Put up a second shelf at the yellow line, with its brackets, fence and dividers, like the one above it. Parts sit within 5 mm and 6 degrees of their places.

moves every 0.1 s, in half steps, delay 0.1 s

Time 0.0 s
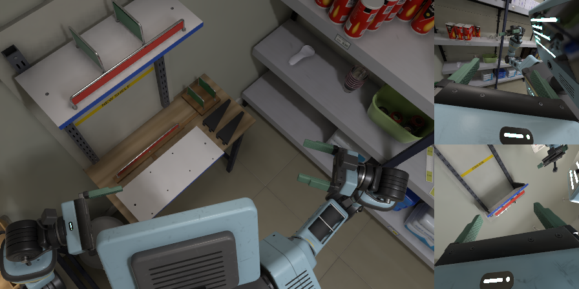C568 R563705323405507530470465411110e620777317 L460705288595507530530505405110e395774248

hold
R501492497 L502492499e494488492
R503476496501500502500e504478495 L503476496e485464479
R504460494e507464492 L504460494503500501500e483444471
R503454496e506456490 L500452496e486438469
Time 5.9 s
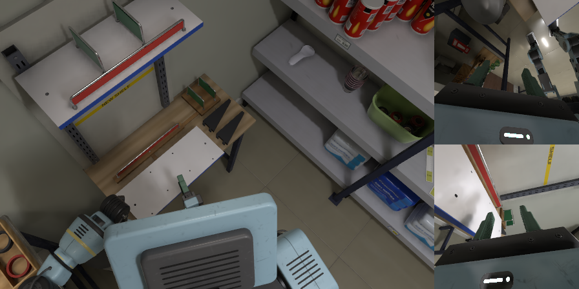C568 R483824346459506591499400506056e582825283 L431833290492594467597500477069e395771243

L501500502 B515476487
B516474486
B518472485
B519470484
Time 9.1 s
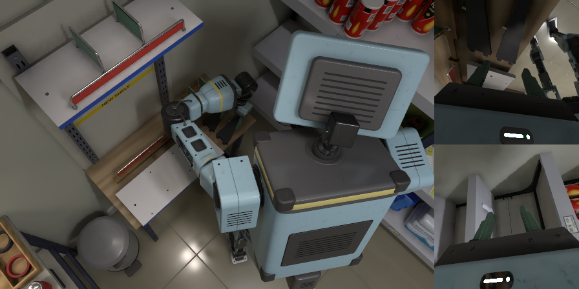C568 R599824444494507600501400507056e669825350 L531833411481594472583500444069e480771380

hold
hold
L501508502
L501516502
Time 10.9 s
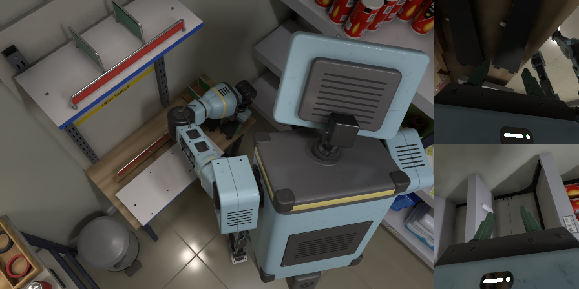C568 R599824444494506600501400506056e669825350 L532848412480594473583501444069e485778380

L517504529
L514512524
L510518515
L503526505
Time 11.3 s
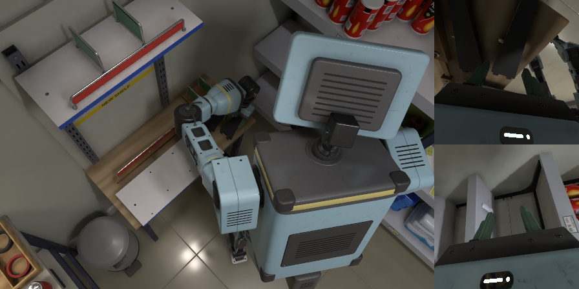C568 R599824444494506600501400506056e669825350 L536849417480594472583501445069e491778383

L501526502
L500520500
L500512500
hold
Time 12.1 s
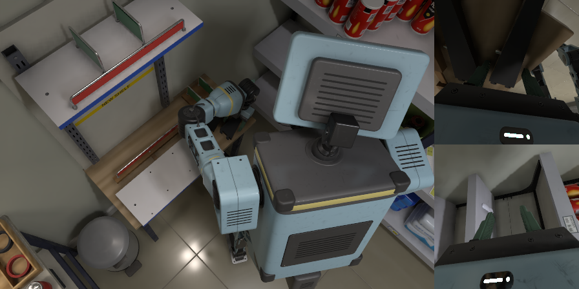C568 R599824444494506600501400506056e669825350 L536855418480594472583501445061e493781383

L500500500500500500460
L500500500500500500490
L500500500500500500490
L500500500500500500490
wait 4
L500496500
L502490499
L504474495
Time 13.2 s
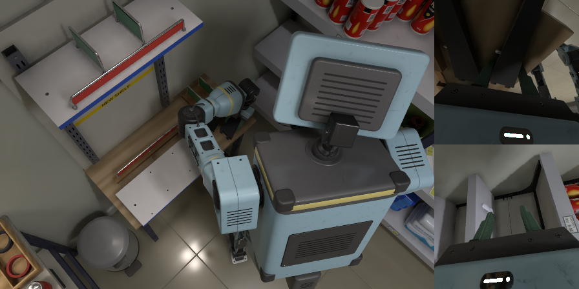C568 R599824444494506600501400506056e669825350 L536854418480594472583501445053e493781383

L505458493
L499442489504502498500
L488432486508506494500
L463434485515510490500
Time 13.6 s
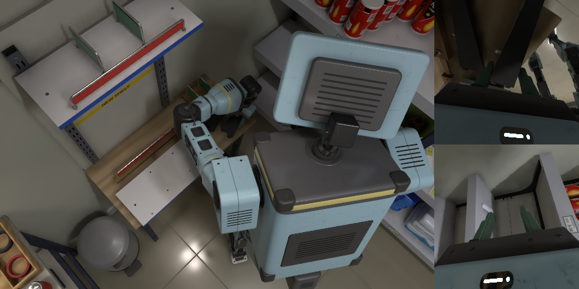C568 R599824444494506600501400506056e669825350 L536844416481595475582502443053e490777383

L435442486522514486500
L412452486528518484500
L398460485534520483500
L394466482538520483500
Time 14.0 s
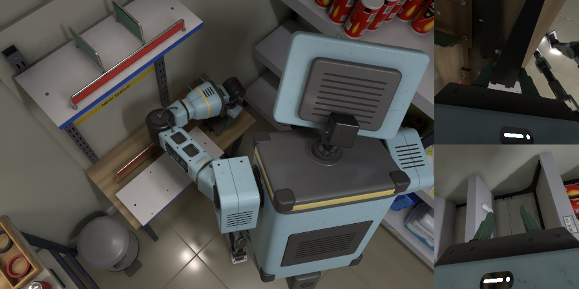C568 R599824444494506600501400506056e669825350 L521832413490599495575505434053e469769372

L393470476540522486500
L392474474540522491500
L392474472542522494500
L390474469546522497500
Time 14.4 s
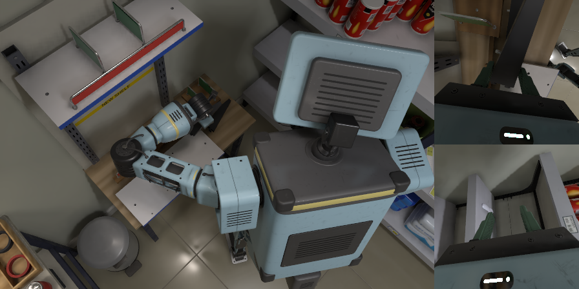C568 R599824444494506600501400506056e669825350 L497825408501596527564520426053e446762342

L390472464547520501500
L392470461547520505500
L396470459549520509500
L398468453548518511500e525440377
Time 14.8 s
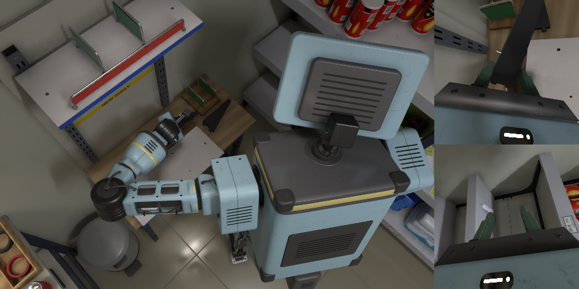C568 R599824444494506600501400506056e669825350 L472819401506581559551548429053e440749306

L399466448548516511500
L406462443547514509500
L411462435545514509500
L416458428544514507500
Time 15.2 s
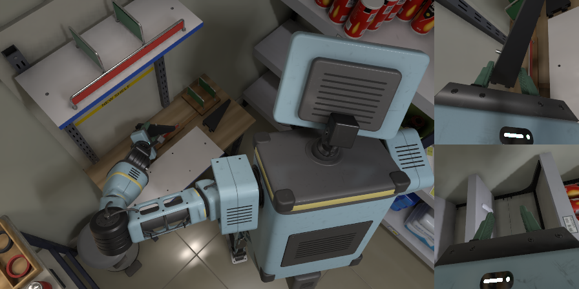C568 R599824444494506600501400506056e669825350 L450812388509555583538575446053e446737283

L423456423543516505500
L430452419540518504500
L435446416536520504500e510496484
L439440419532522506500
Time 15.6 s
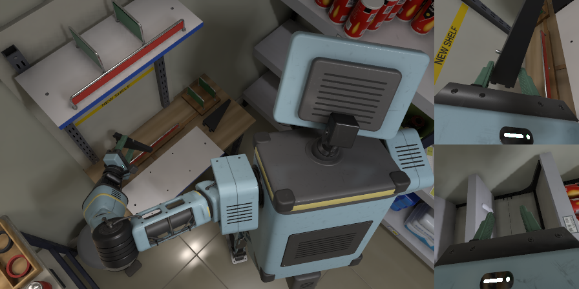C568 R599824444494506600501400506056e669825350 L433802371519529594528590467053e450731275

L442434422530524505500e498496505
L445430432525524505500e492498515
L445430445522524507500e487504522
L452442468514518506500e483504529
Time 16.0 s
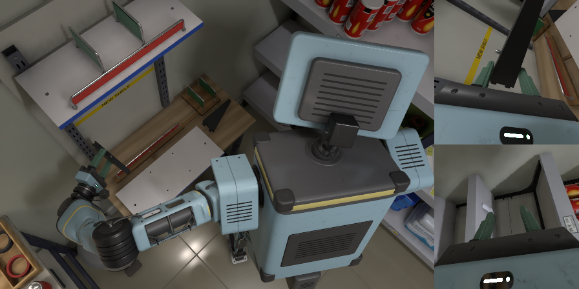C568 R599824444494506600501400506056e669825350 L420788354535511593518597481053e451730275

L460456491509512504500e483508529
L471474508508508503500
L479490515
L488498513
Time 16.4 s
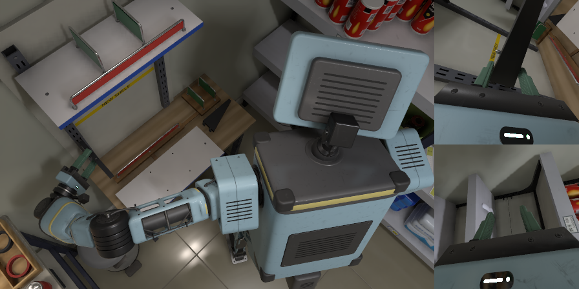C568 R599824444494506600501400507056e669825350 L411780352543507590514598486053e448732280

L494498505
hold
hold
L501500502
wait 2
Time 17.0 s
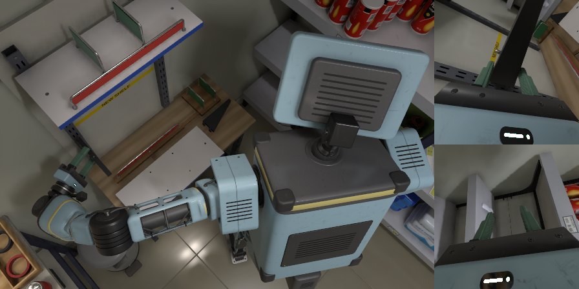C568 R599824444494506600501400506056e669825350 L410780353543506590514598487053e447733282

L500500500
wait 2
L499500503
L496498506
L495498507501500502500
L494498510
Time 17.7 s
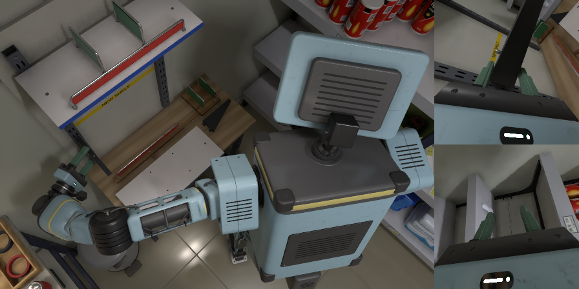C568 R599824444494506600501400506056e669825350 L410780354543506590514598487053e446734282

L494496510
L496498506
L496500505
L494500505
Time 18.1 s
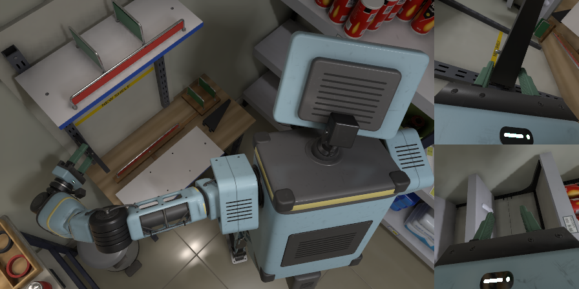C568 R599824444494506600501400506056e669825350 L409779355543506590513598487053e446734284

L492500506
L493500508
L493498508
L492498506
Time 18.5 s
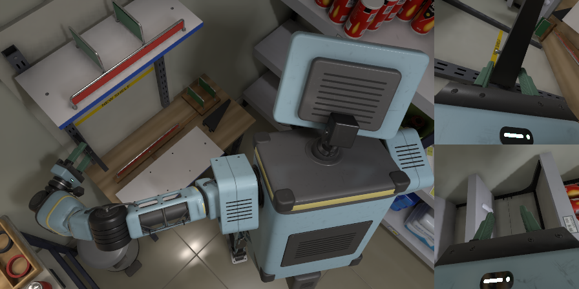C568 R599824444494506600501400506056e669825350 L407779357543506590513598487053e445736285

L496504505
L499510503
L500496500
hold
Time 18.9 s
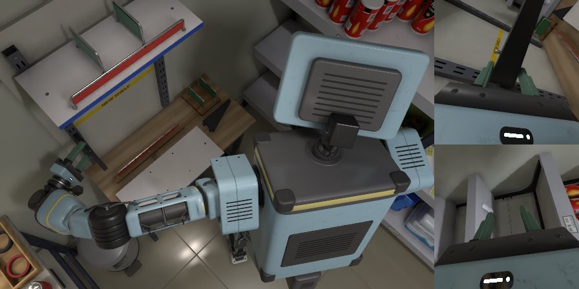C568 R599824444494506600501400506056e669825350 L406780358543506590513598487053e444737287

hold
hold
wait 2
L498502501
L498508501
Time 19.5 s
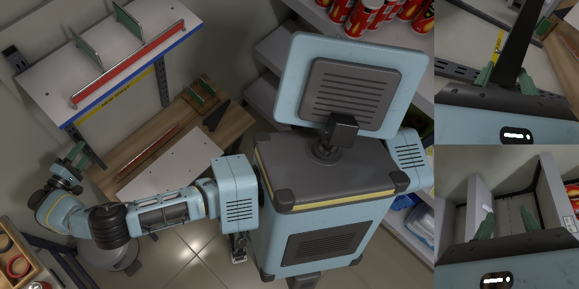C568 R599824444494506600501400506056e669825350 L406779358543506590513598487053e445736286

L498510501500498500500
L499510503
L500512500
L500512500
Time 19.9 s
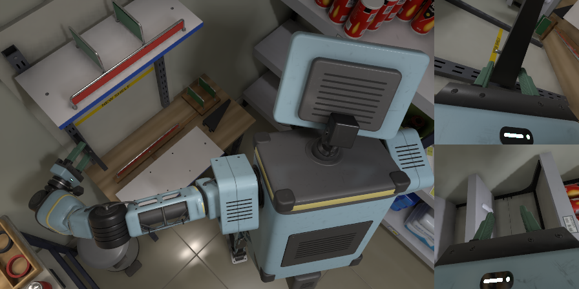C568 R599824444494506600501400506056e669825350 L406781358542506590513598488053e444737287

hold
hold
L498500501500500500500
hold
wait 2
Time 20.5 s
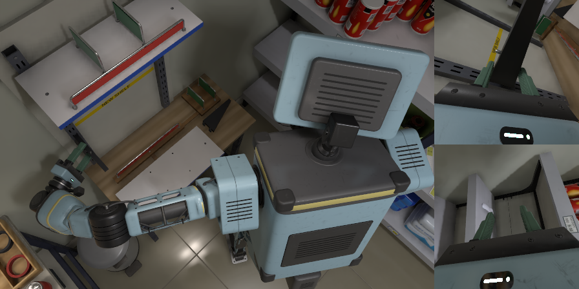C568 R599824444494506600501400506056e669825350 L406782358542505590512599489053e444737287

L500500500
hold
hold
hold
L500500500500500500523
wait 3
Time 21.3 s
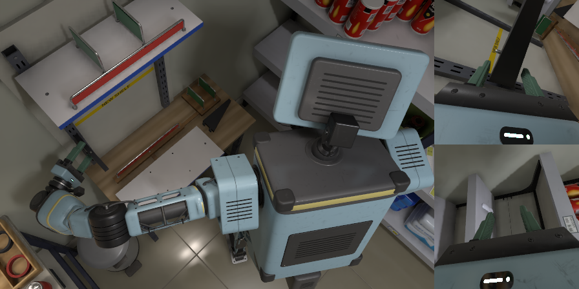C568 R599824444494506600501400506056e669825350 L406782358542505590512599489074e444737287

hold
hold
L498504496
L494506492497500499500
L491504482
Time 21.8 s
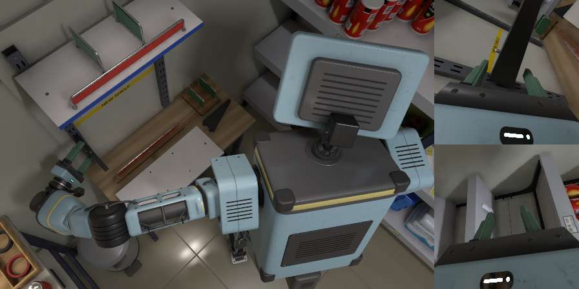C568 R599824444494506600501400506056e669825350 L406782357542505590512599489076e444737287

L488504472497500499500
L490512463496498497500
L492528457495494494500
L501556459488488490500
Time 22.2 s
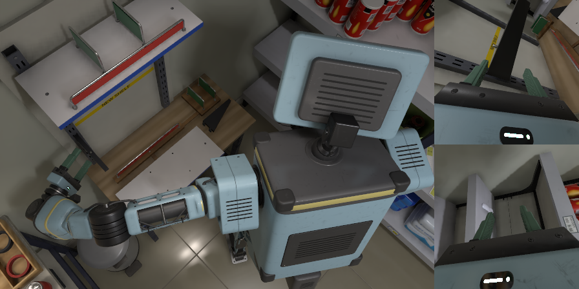C568 R599824444494506600501400506056e669825350 L403784350541507591514598486076e444738288

L515580468484482486500
L530594485479478486500
L541600501478474487500e506492486
L552594523476474488500e507490483
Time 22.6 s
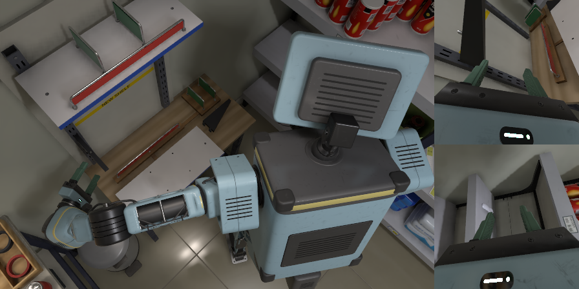C568 R599824444494506600501400506056e669825350 L408803345529516594527593476076e444738287

L559586542474476489497
L564574555472480489500
L571564565473484491500
L575550572471488492500
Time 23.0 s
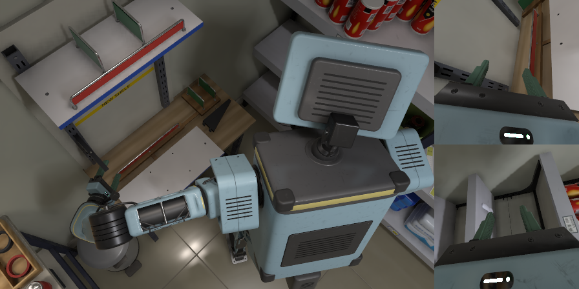C568 R599824444494506600501400506056e669825350 L421821355514532594540585465073e445736285

L577542577469490491500
L579534576466492490500
L581526575464496491497
L580520574460496491500
